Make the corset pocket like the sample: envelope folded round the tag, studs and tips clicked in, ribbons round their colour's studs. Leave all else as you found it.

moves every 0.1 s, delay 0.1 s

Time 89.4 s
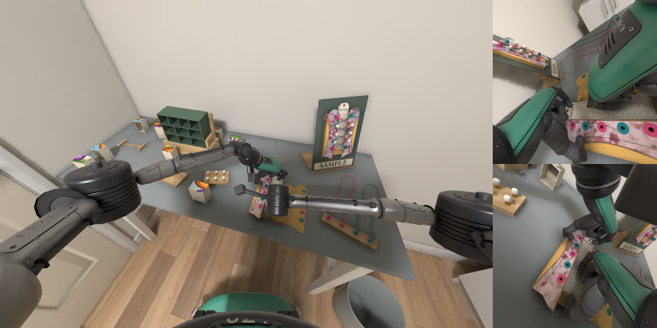C546 R518628326496600493533507594031t515515608i516579608m506543574r490540566l479539559e592563281 L520626352508600504401508486040t515493609i516421609m506457574r490460566l479461559e432560298 E500541

L496500500500518497500t501497498
L495501500500518497500t501497498
L494502500499517498500t501497498
L494503501499517498500
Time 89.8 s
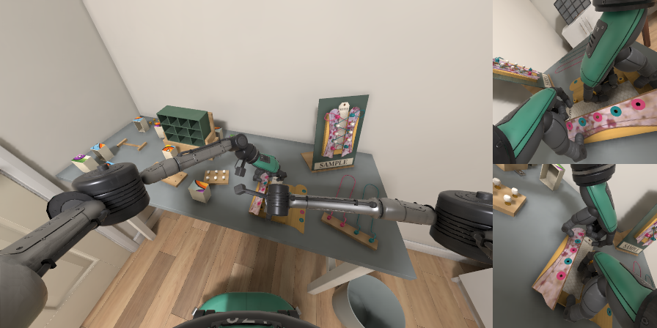C546 R518628326496600493533507594031t515515608i516579608m506543574r490540566l479539559e592563281 L518625351513599502402513513035t515488608i516421609m506457574r490460566l479461559e436561297 E500541

L493504502499514498500t500499499
L492504502499510498500
L492504503499505499500t500499500
L493504504
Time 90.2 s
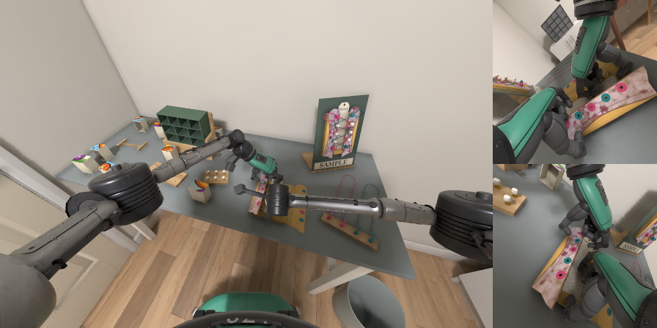C546 R518628325496600493533508594031t515514608i516579608m506543574r490540566l479539559e592563281 L515626351516599498406516530033t516486607i516421609m506457574r490460566l479461559e441561297 E500541

L495506504t500500501
L497507503
L500505502
L501504502
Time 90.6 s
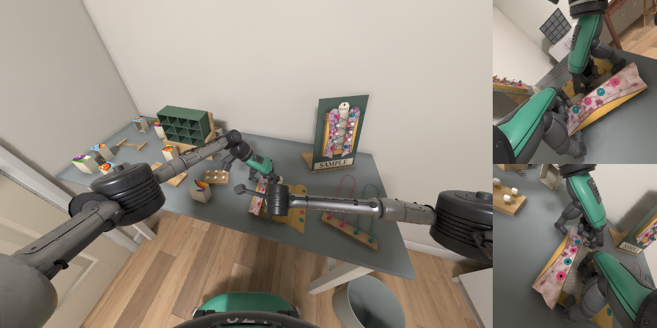C546 R518628326496600493533507594031t515514608i516579608m506543574r490540566l479539559e592563281 L513628352516599498406516530032t516486608i516421609m506457574r490460566l479461559e442562297 E500541

L503502501
L505501501
L505501501
Ri500510506 L505501501
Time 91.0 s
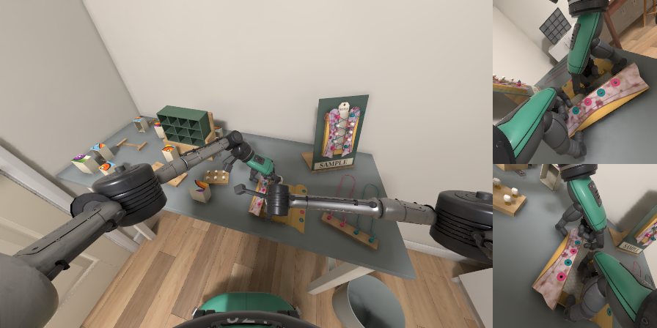C546 R518628326496600493533507594031t515514608i516579608m506543574r490540566l479539559e592563281 L515628351516599498406516530032t516486608i516421609m506457574r490460566l479461559e443562297 E500541

L505501500
L505501500
hold
L504502500t500499499
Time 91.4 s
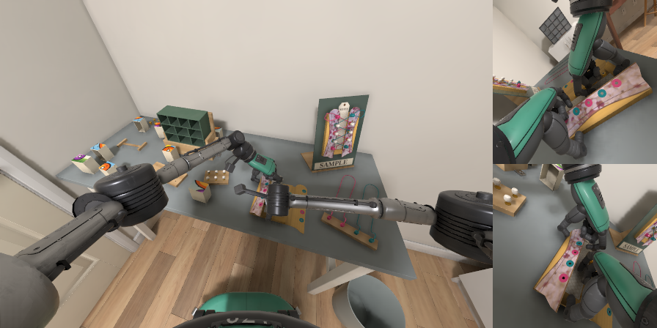C546 R518628326496600493533507594031t515515608i516579608m506543574r490540566l479539559e592563281 L516628351516599498406515530033t516487609i516421609m506457574r490460566l479461559e443562297 E500541

Lt500498499
hold
L503502501
hold
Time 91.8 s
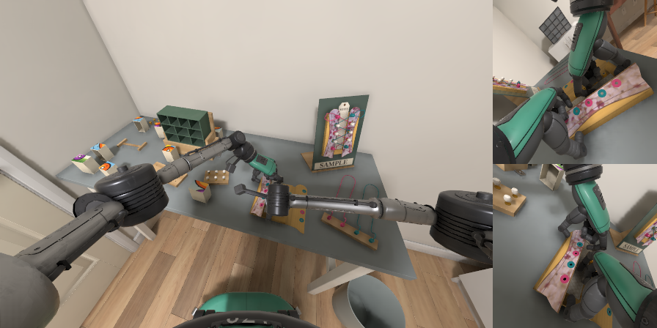C546 R518628325496600493533507594031t515515608i516579608m506543574r490540566l479539559e592563281 L517628351515599498406515530033t516487608i516421609m506457574r490460566l479461559e444562297 E500541

Ri500509506 Lt500497499
hold
Lt499497499
hold
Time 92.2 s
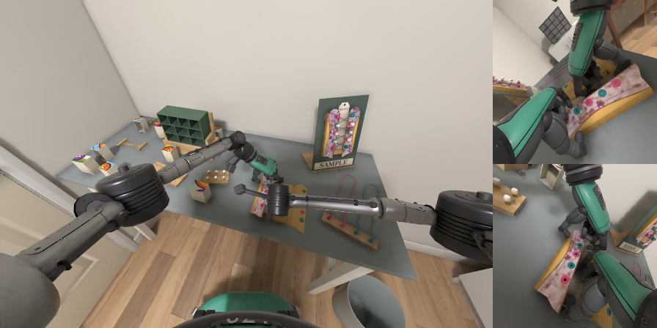C546 R518628325496600493533507594031t515515608i516579608m506543574r490540566l479539559e592563281 L517628351515599498406515530033t516486608i516421609m506457574r490460566l479461559e444562297 E500541

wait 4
L500500501t500499500i501506499
L498499503i502511499
L498499505500494501500i501511499e489497501
L499499508500487502500i501511500
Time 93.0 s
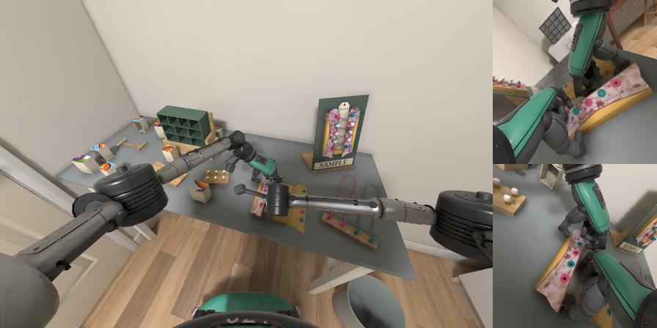C546 R518628325496600493533507594031t515515608i516579608m506543574r490540566l479539559e592563281 L516627351516599498406515529028t516486608i517429608m506457574r490460566l479461559e441561297 E500541

L499498508500484502500t500497499i500501499
L500497506500484501500t501486496i502508496m500500498r500499498l500500499
L503498504500484502500t502476492i503516491m500500497r500500497l500500497
L506501503500483502500t503472488i504522487m500500497r500500497
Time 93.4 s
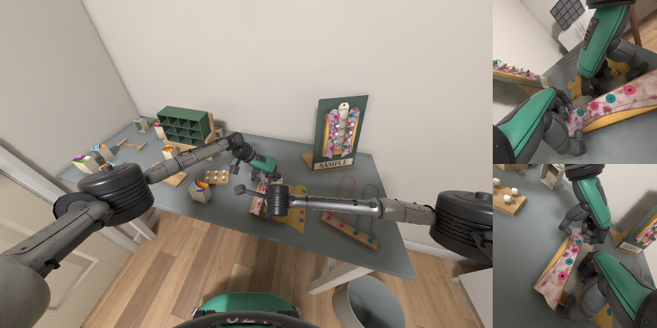C546 R518628326496600493533508594031t515515608i516579608m506543574r490540566l479539559e592563281 L516626353513599502401513507014t516476606i519438605m506457573r490459565l479461559e433561297 E500541

L508503502500484502500t503479492i503517491m500500497r500500497l501499497
L509505501500484502500t504482495i503516492m500500497r500500497
Rt500499501 L508506501499484501500t505485498i503516491m500500497r500500497l501499498e494492503
L508504502499483501500i503517489m500500497r500500497l500500498e496490504
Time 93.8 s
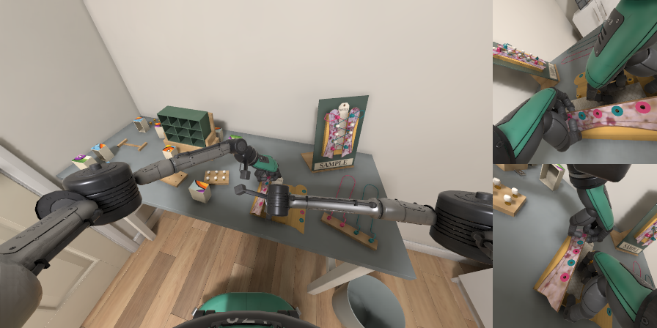C546 R518628326496600493533507594031t515515608i516579608m506543574r490540566l479539559e592563281 L518627353508600505402509483000t515464600i520446606m506457569r490460561l479460555e430559298 E500541

L507504503500483501500t504487499i503516489m500500497l500500498e498491504
L506503504500483501500t504492501i502512491m500500497r500499497l500500498
L504503504499483501500t504497503i502509493m500500497l500499498
L504503505499484501500t504501504i501506495
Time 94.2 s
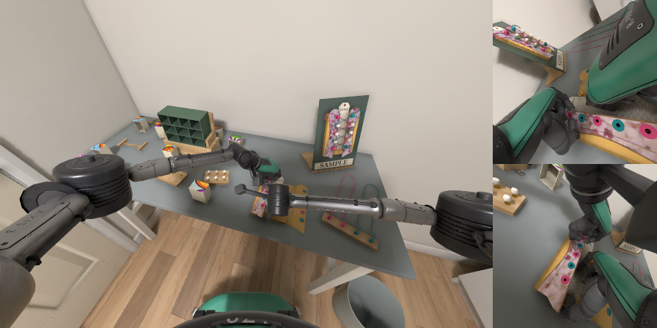C546 R518628326496600494533507594031t515515608i516579608m506543574r490540566l479539559e593563281 L519628353505600505408506460000t514462600i520446609m506457565r491459558l479459552e428555299 E500541

L504505505499490501500t504503505i499504496m500499498r499499499l500499499
L505505505499496501500t503504505i498503496
L505505505t504505506i499503496m500499501r499499500
Lt505505506i500502497m500500503r500499501l500501501
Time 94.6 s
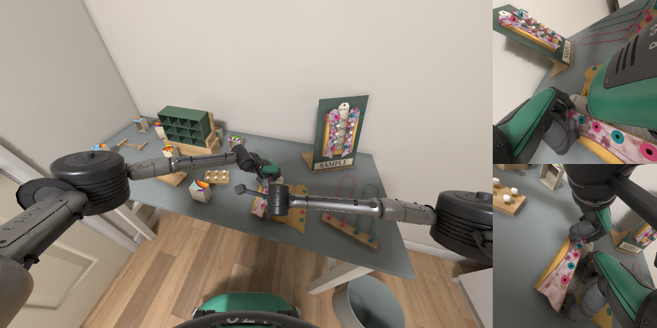C546 R518628326496600494533507594031t515515608i516579608m506543574r490540566l479539559e593563282 L519629353502600504413504450000t513463599i519445610m506456562r490458556l478458551e429555300 E500541

Lt505505506m500500504r500500503l501501503
Ri500508507 Li500501498m500501504r500501503l501501503
Rt499498501 Lt503503504r500500502
L503503505t501501501i500500499m500500499r500500499l500500499
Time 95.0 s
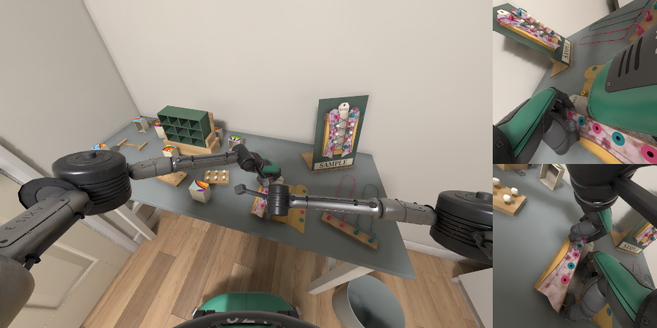C546 R518628326496600494533507594031t515515608i516579608m506543574r490540566l479539559e592563281 L519629353502600504413504450000t513464600i519445610m506456567r490459560l479459554e429555300 E500541

Ri500508506 L504501506t500499500i500499500m500499497
L505499507t500501500i500498500r500500498
L505498507t500502501i500497500l500500499
L503498505t500503502i500497500
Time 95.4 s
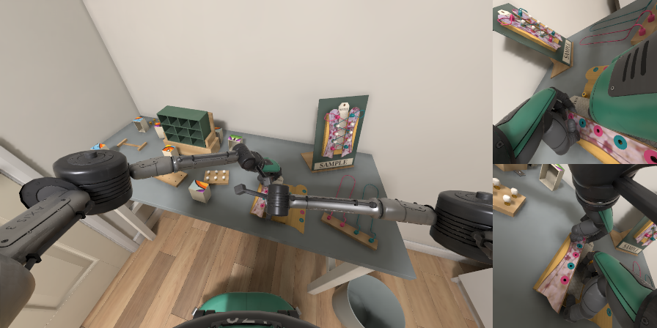C546 R518628326496600494533507594032t515514608i516578608m506543574r490540566l479539559e592563281 L520628354502600504414504450000t513465599i519444610m506455565r490458558l478459553e430554299 E500541

Ri500509506 L501498504t500507503i499493499m500501502r500500501l500500501
L500499504t501513505i498485498m500501505r500501504l500500503
Ri500510506 L500500504t503515506i498489499m500500506r500501504l500501503
Lt504515504m500500506r500500504l500500502
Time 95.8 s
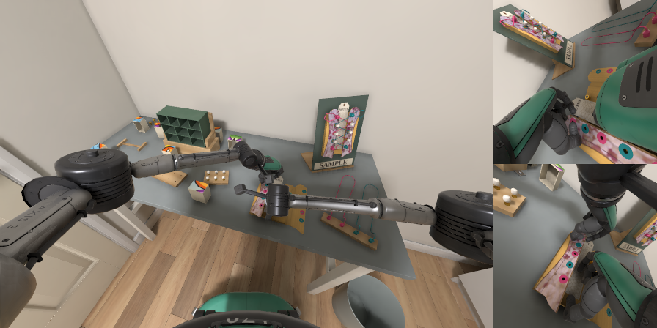C546 R518628326496600494533507594032t515514608i516578608m506543574r490540566l479539559e592563281 L520627355502600504414504450017t513476604i518432608m506456568r490459560l478460554e430554300 E500541

Lt504511502i499500499m500500504r500499503l500500502
L500502502m500500503r500500502
Rt499500500i500510506 Lt503503500r500500502l500500502
Lt502500499
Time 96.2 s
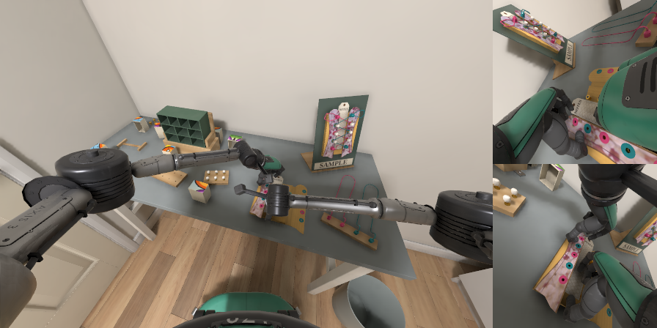C546 R518628326496600494533507594032t515514608i516578608m506543574r490540566l479539559e592563281 L520627355502600504414504450030t517488608i517430607m506456574r490459564l478460557e430554300 E500541

Ri500511506 Lt502499499r500500502
Lt500498498r500501501l501500501
Lt499497498r500501501l501501502
Lt499497498l501500501
